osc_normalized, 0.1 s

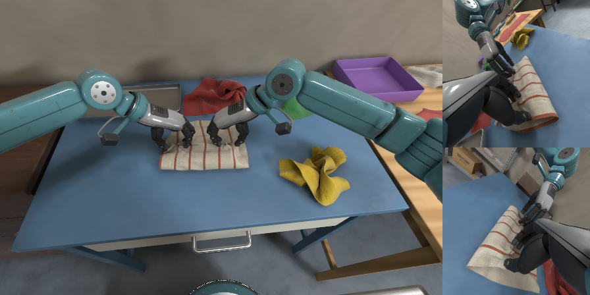R 512 -59 818, 0 1 -100, 18 98 1, 34, tips 15 22 124, 21 71 125, 4 72 125. L 518 80 817, 0 -1 -100, -17 99 -1, 34, tips 15 -22 124, 21 -71 125, 4 -72 126. Base. Head -6 54. Camera 178 -7 1262, 58 -6 -81, -10 -99 0

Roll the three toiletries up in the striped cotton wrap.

[0.006, -0.002, -0.019, 0.000, 0.000, 0.000, 0.28, 0.000, 0.000, 0.000, 0.000, 0.000, 0.000, 0.000, 0.000, 0.000, 0.009, 0.004, -0.017, 0.000, 0.000, 0.000, 0.28, 0.000, 0.000, 0.000, 0.000, 0.000, 0.000, 0.000, 0.000, 0.000, 0.000, 0.000, 0.000, 0.000, 0.000]
